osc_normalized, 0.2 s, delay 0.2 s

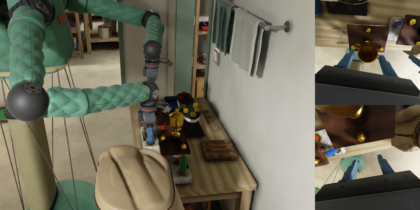R 562 -432 213, 0 0 -100, 9 -100 0, 59. L 587 -178 308, 0 0 -100, -9 -100 0, 72. Base. Camera 549 -1619 980, 4 88 -46, 100 -4 0

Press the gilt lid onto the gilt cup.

[0.000, 0.000, 0.000, 0.000, 0.000, 0.000, -0.06, 0.000, -0.002, -0.064, 0.001, 0.001, 0.209, -0.31, 0.000, 0.000, 0.000]
